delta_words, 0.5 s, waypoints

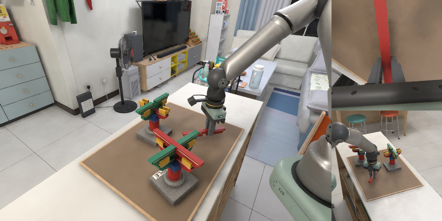R 182 460 591, 0 100 0, -23 0 97, 15. Camera 1283, 1 53 85, 100 -1 0

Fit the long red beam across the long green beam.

R left 41 up 129 away 2 cw 10 close 15
